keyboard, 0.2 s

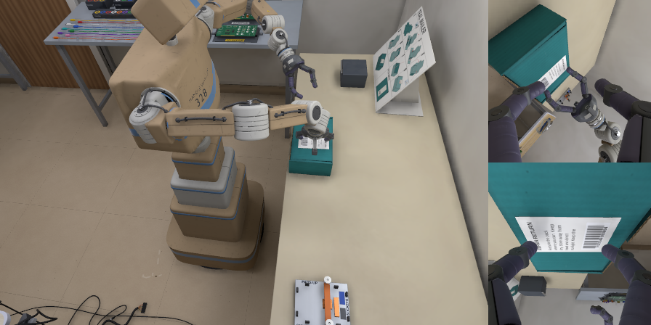R 182 918 838, 9 86 50, -99 0 17, 77, tips 0 -47 146, 0 47 147. L 174 839 1021, 44 51 -74, 66 -74 -12, 59, tips 0 38 146, 0 -37 147. Base. Camera 1822, -7 78 63, 100 9 0

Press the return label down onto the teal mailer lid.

R> d2 f3 w16 x1
